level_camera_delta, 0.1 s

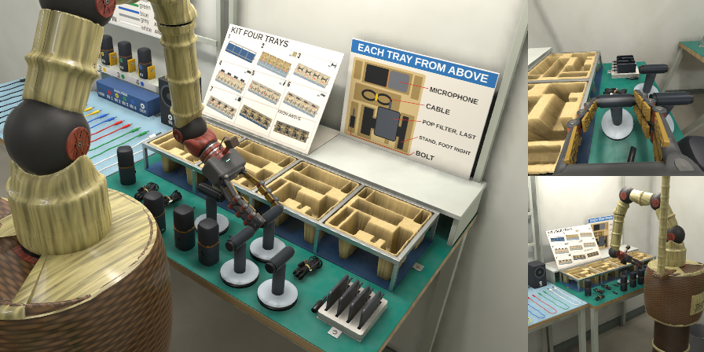R 32 716 999, 69 50 -52, -60 0 -80, 71. Base. Camera 825, 2 52 85, 100 -4 0

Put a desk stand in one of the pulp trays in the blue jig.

R500489500501503501491 B500500500
